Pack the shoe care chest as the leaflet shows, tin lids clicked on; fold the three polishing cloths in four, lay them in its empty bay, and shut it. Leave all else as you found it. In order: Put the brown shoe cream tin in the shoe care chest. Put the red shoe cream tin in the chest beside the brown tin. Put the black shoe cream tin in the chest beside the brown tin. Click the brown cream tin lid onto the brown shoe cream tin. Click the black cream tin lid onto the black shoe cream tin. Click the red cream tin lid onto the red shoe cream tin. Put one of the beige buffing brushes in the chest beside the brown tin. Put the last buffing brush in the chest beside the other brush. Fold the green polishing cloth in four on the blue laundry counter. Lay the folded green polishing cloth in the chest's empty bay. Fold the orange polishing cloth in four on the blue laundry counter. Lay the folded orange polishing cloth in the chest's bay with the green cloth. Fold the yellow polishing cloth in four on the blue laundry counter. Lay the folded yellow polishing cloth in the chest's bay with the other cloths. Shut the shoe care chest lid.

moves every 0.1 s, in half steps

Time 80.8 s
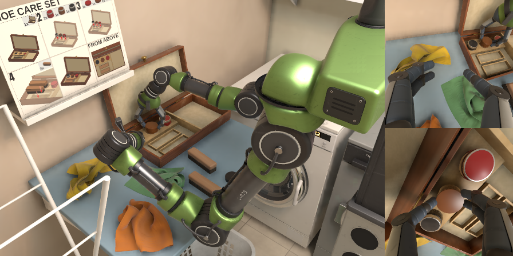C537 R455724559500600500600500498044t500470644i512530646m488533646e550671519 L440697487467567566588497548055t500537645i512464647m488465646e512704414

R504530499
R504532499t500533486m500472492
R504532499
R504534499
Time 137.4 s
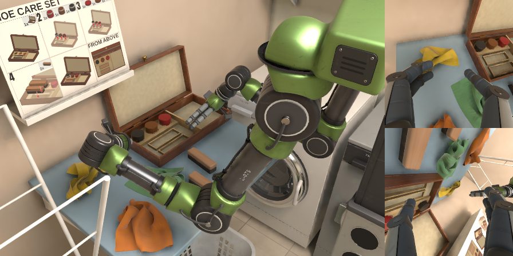C537 R498699520429556457500439421126t500425646i512574646m488574647e605692491 L431694482466567566588497548059t500539646i512462646m488463646e512687411

R507526470531466491500
R510526473533466490500
R510526475533466490500
R511526479533466490500
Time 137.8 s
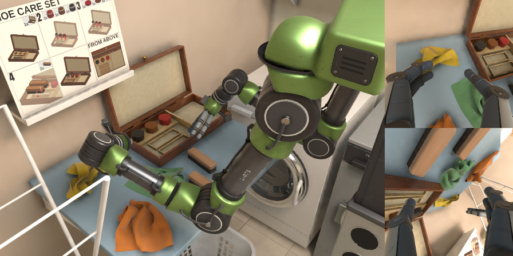C537 R499703516442568455514454412126t500425646i512574646m488574647e605693490 L431694482466567566588497548059t500539646i512462646m488463646e512687411

R511524479533466490500
R512524481533466490500
R512524483533466490500
R513522485532466488500
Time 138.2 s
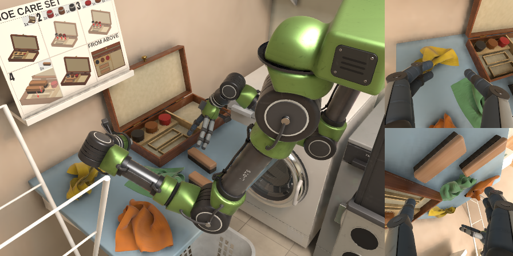C537 R501708513454579459530470409126t500425646i512574646m488574647e605693489 L431694482466567566588497548059t500539646i512462646m488463646e512687411

R513522487530466489500
R514520490532466488500
R512520491532466488500
R513518495532468488500
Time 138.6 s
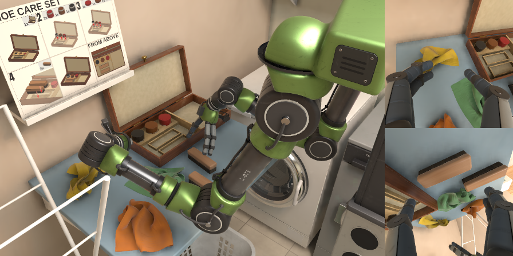C537 R503712511468589467546484413126t500425646i512574646m488574647e605693488 L431694482466567566588497548059t500539646i512462646m488463646e512687411

R513516495532468488500
R514514497532468488500
R512512497532468488500
R510508500526472490500
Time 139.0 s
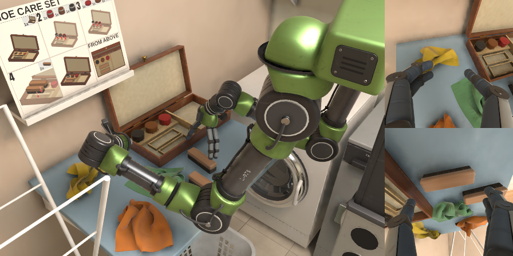C537 R505715511479596479561496421126t500425646i512574646m488574647e605693487 L431694482466567566588497548059t500539646i512462646m488463646e512687411

R508506500521478493500
R506502501513488495500
hold
R502498500502498500500
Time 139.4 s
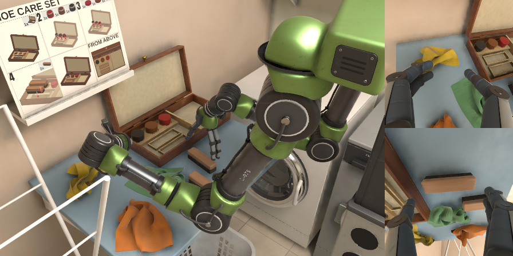C537 R506715511484598485567500425126t500425646i512574646m488574647e605693487 L431694482466567566588497548059t500539646i512462646m488463646e512687411

hold
hold
R502500500
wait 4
R504498499
hold
hold
hold
R504500501
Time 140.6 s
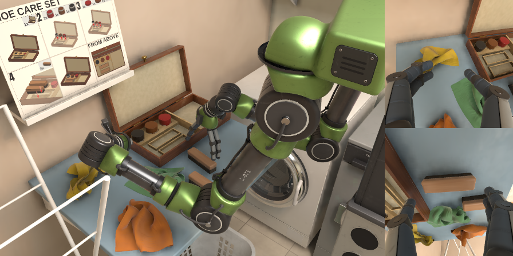C537 R506715511483597485567500426126t500425646i512574646m488574647e605693487 L431694482466567566588497548059t500539646i512462646m488463646e512687411

R504504501
R504510501
R504512499
R504514499
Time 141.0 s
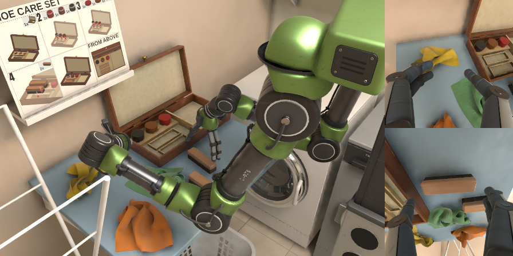C537 R506717511483597485567500426126t500425646i512574646m488574647e606693487 L431694482466567566588497548059t500539646i512462646m488463646e512687411

R504514499500502500500
R504514501
R506514501
R506514501
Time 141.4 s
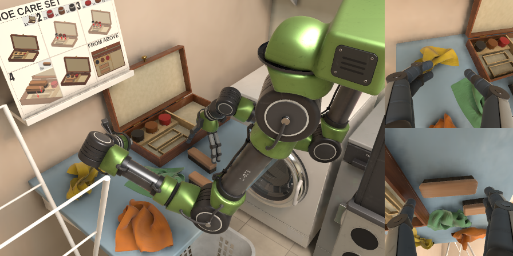C537 R507720511484598485566500425126t500425646i512574646m488574647e607693486 L431694482466567566588497548059t500539646i512462646m488463646e512687411

R506514501
R504512501
R504512501498502500500
R504512499
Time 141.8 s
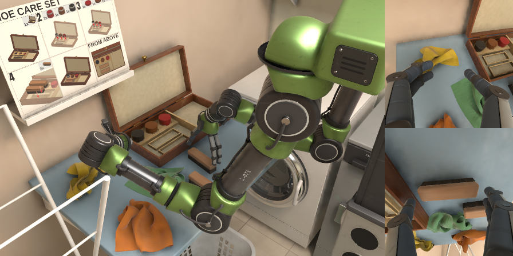C537 R507722512483597485566500425126t500425646i512574646m488574647e608693486 L431694482466567566588497548059t500539646i512462646m488463646e512687411

R504514499
R504514499
R502514500
R502512500
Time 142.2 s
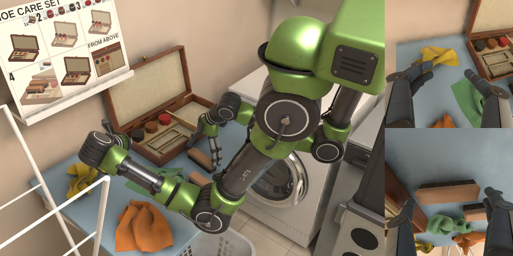C537 R507724511483597485566499425126t500425646i512574646m488574647e609693486 L431694482466567566588497548059t500539646i512462646m488463646e512687411

R502512500
R502512500
R502514500
R504514499
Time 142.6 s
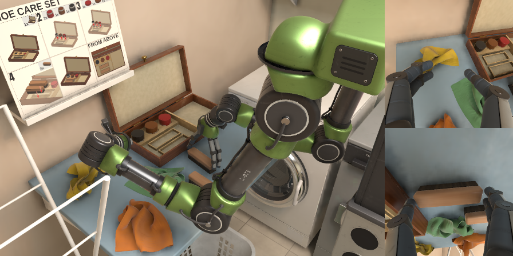C537 R507727512483597485566499425126t500425646i512574646m488574647e609693486 L431694482466567566588497548059t500539646i512462646m488463646e512687411

R504512499
R504510499
hold
R502504501t500501500
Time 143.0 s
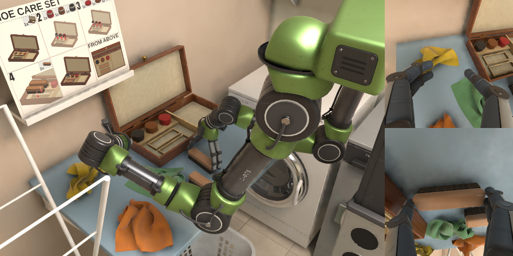C537 R507728511483597485566499424126t500424645i512575646m488575647e610693486 L431694482466567566588497548059t500539646i512462646m488463646e512687411

Ri500499501
Rm500499500
Rt500502501i500498501
Rm500498500
Rt500503501i500497501m500498500
Rt500509503i500493502m500493502
Rt500515505i500488504m500489504
Rt500518506i500485505m500486505
hold
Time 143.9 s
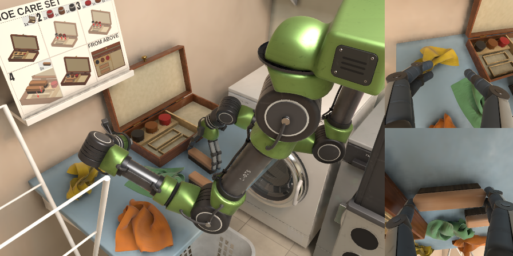C537 R507728512483597485566500424126t500427646i512574647m488573647e610693486 L431694482466567566588497548059t500539646i512462646m488463646e512687411

Rt500517505m500486504
Ri500486504
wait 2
R502492500
R502482500500500500500
R502462500
R502446500
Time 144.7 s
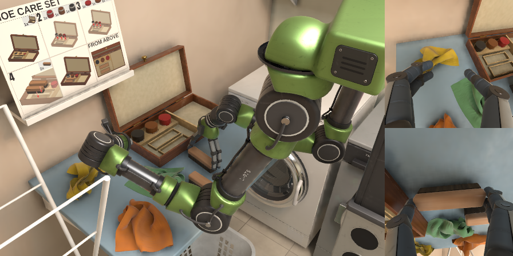C537 R507726512483597485566500424126t500427646i512573647m488573647e609693486 L431694482466567566588497548059t500539646i512462646m488463646e512687411

R500434500500504500500
R497432503500508500500
R492442508500516500500
R487458513500524500500
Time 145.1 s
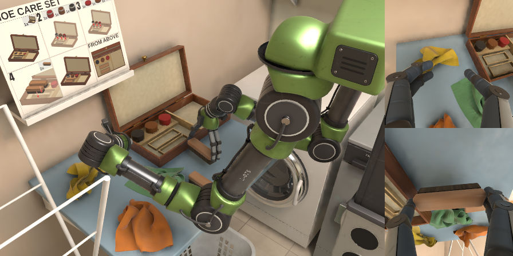C537 R507716512482597486562500422126t500427646i512573647m488573647e606693487 L431694482466567566588497548059t500539646i512462646m488463646e512687411

R481474517500532500500
R480486519500538500500
R478494522500542500500
R477496524500544500500
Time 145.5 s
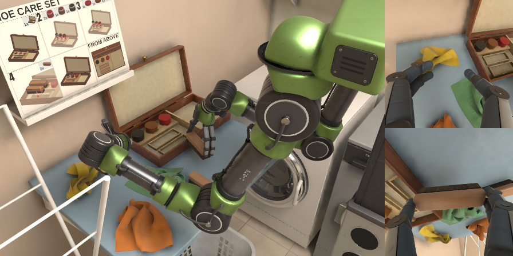C537 R503713515480597489545499411126t500427646i512573647m488573647e600692488 L431694482466567566588497548059t500539646i512462646m488463646e512687411

R475496524502546500500
R475496524502546500500
R475496524502546500500
R475496524500546502500
